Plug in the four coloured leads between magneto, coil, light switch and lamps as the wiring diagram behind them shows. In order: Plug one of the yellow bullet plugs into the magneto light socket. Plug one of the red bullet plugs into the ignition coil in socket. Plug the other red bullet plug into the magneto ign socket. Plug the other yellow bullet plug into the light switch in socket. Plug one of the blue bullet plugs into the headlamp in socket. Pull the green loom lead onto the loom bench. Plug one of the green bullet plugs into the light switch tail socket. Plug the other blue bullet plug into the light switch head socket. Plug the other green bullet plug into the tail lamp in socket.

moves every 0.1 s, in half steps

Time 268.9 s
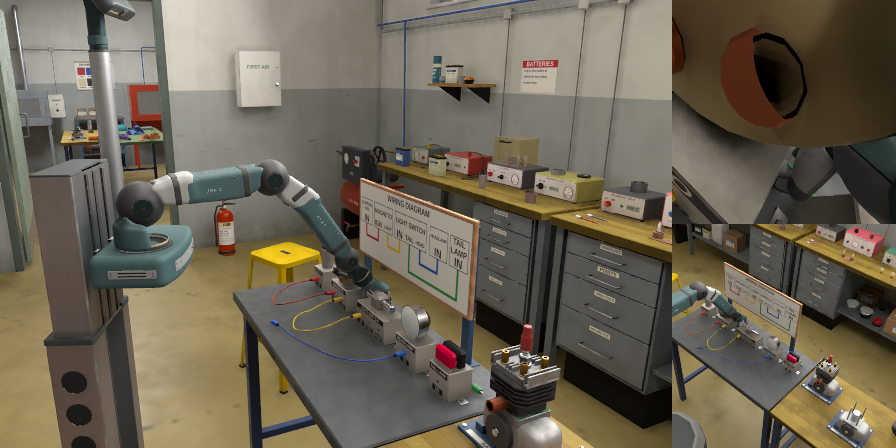C515 R531682656506600494586498551003t517534606i518561608m506544574e453564617

Ri500496500
Ri500495500
Ri500495500
Rt500496500
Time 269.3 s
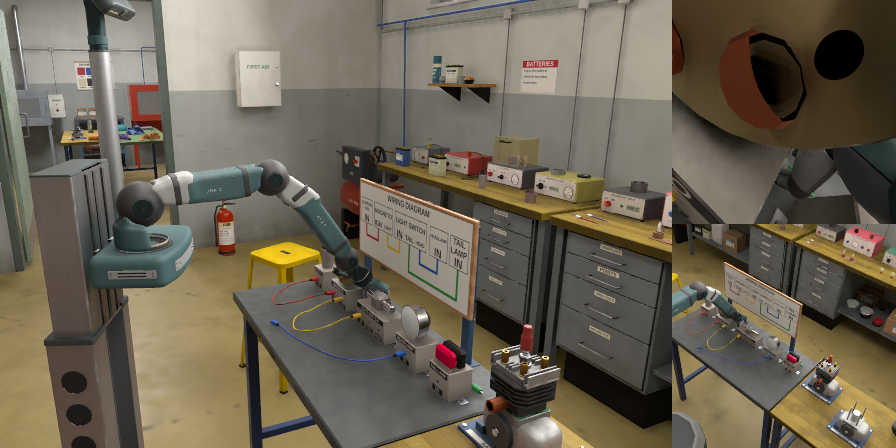C515 R531682656506600494586498551000t518537606i519555608m506544574e453564617

Ri500496500
Ri500496500
Ri500496500
Ri500496500
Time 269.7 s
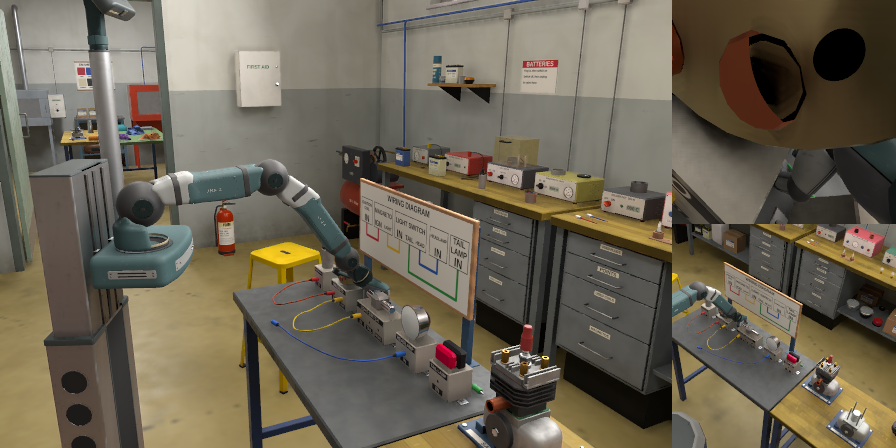C515 R531682656506600494586498551000t517533606i519552607m506544574e453564617

Rt500502500i500499500
Rt500505499i500498499m500500498
Rt501506498i501497498m500500497
R500502498m500500497
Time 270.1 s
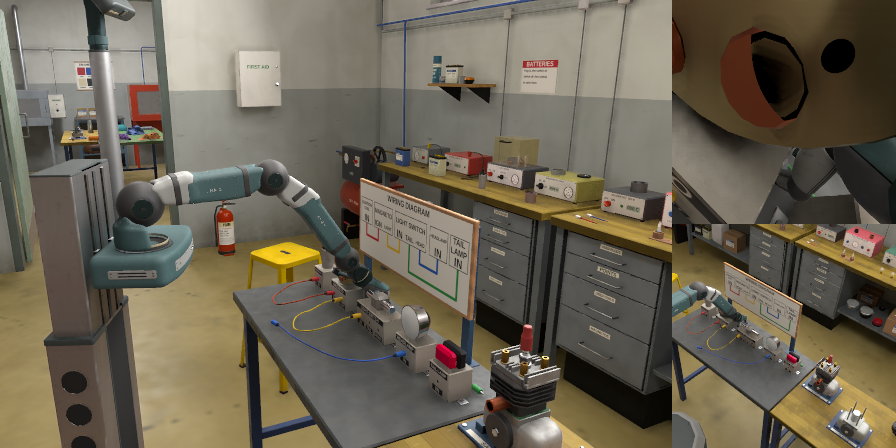C515 R531682656506600494586498551000t518536606i520550607m506544572e453564617

Rm500500497
Rt500504498m500500497
Rm500500497
Rt500506497i500494497m500500497
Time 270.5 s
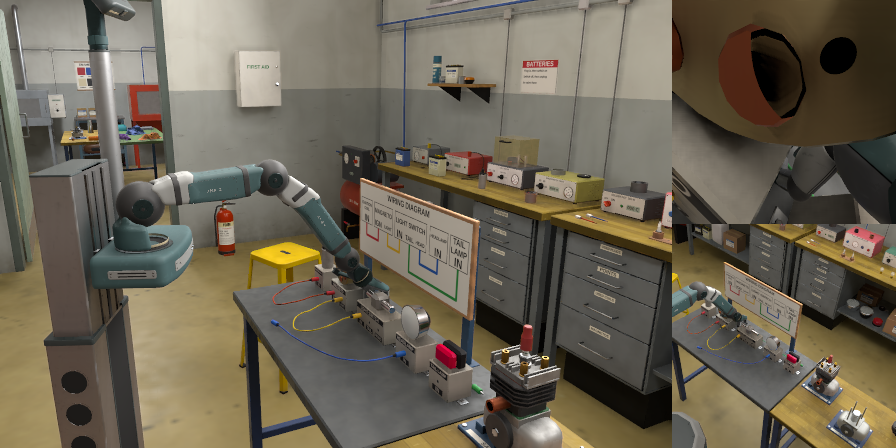C515 R531682656506600494586498551000t518536606i520550607m506544568e453564617

Rt501508496i501493496m500500497
R500500500m500500497
Rm500500497
Rm500500497
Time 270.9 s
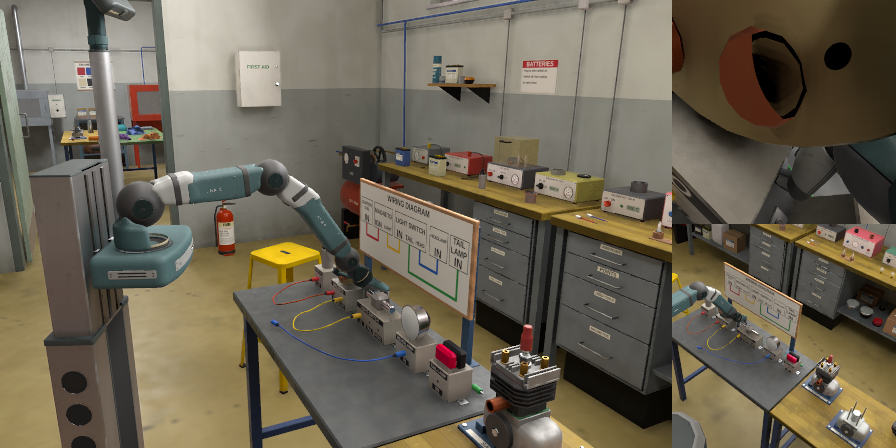C515 R531682656505600494586498551000t518536606i519550607m507544565e453564617

Rm500501498
hold
Rm500501499
hold
Rt501513493i502489493
R498500498t502516491i503487491
Ri503486491
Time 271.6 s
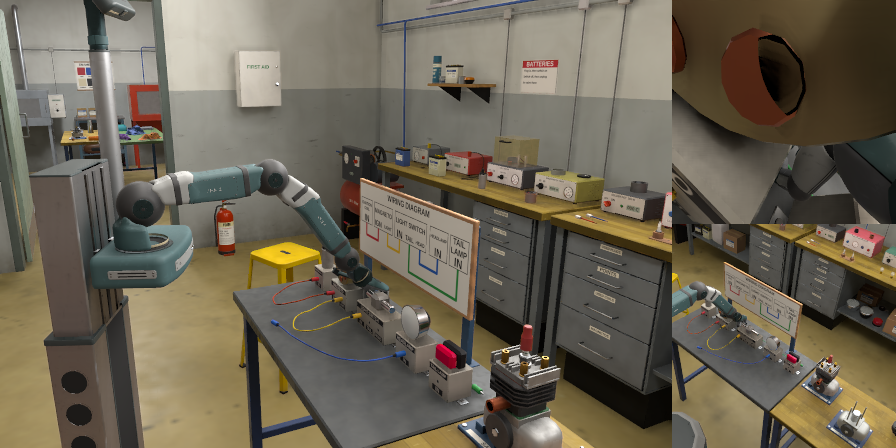C515 R531682656506600494586498551000t518537606i520550607m507545563e453563617

Rt502516490i503486490
hold
Rt502517490
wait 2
R500500500
R498498500
R496492498
R494488497500500498500i503485489
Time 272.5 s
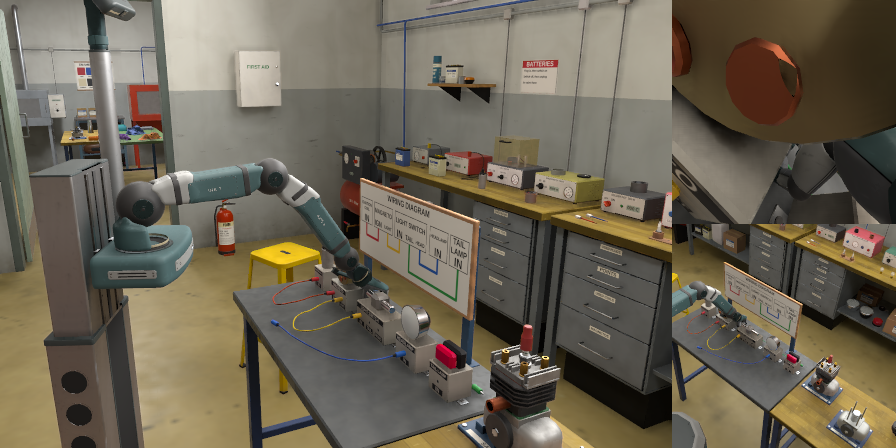C515 R531682656505600494586498551000t518537607i519550607m507545563e452562617

R494482497502500496500
R492476497503500492500
R488470495505500488500
R487468493507502487500
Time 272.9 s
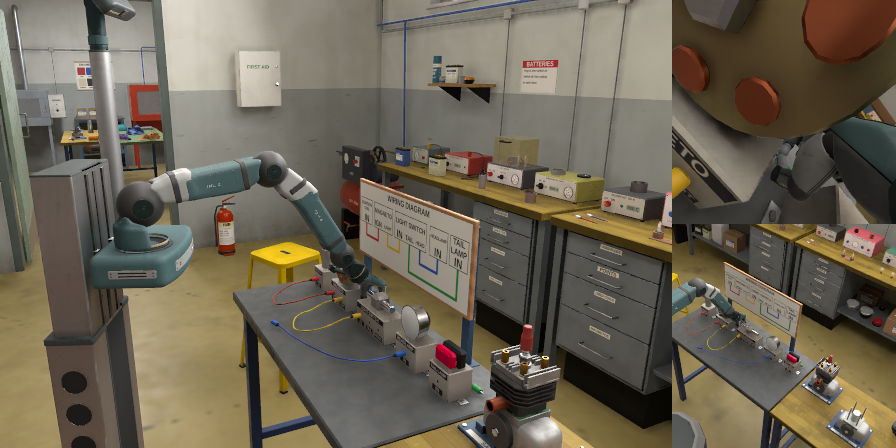C515 R529677655511599496586493551000t518537607i520549608m507545563e452557617

R487462493509504485500
R489456493512504483500
R492450495514506483500
R494448495516506483500
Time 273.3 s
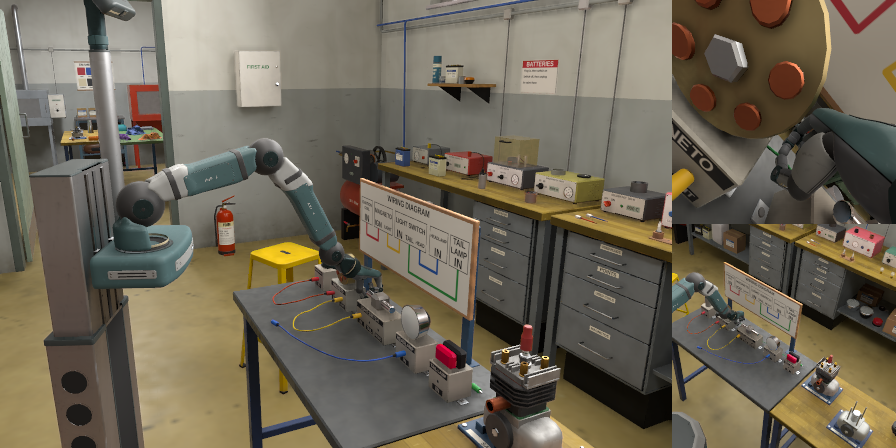C515 R527668654522597504586479547000t518537607i520549608m507545563e450548616

R498458496513506487500
R498472496509504493500
R500486498
hold
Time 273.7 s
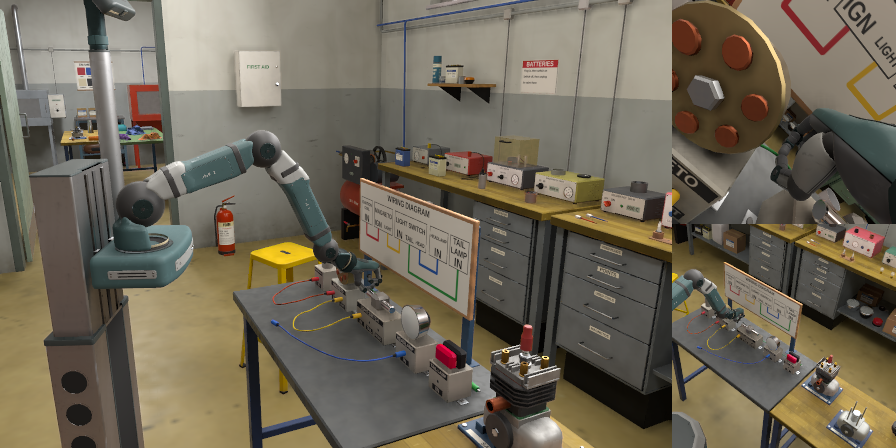C515 R527662654528595510585470543000t518537607i520549608m507545563e448544615

hold
hold
hold
R502492496500500498500
R505480488500502498500
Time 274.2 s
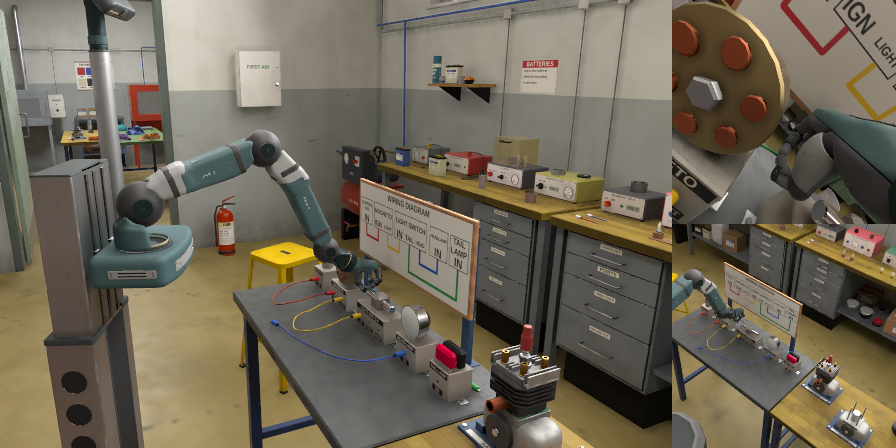C515 R527661654529595509585470543000t518537607i520549608m507545563e448543615

R510462475498504498500
R515446463498504496500
R523426450496506496500
R526412440497508494500
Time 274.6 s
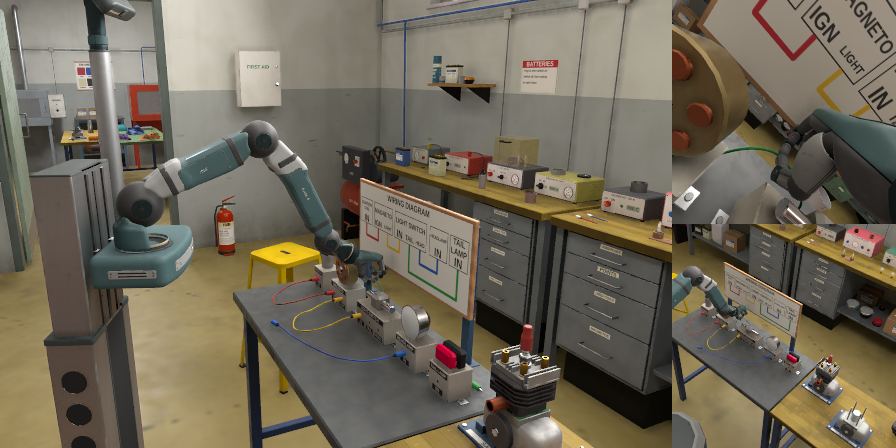C515 R530651647532595507586468541000t518537607i520549608m507545563e446535610

R528402432497508494500
R531398429495508493500
R533398425495510493500
R533402421497510494500
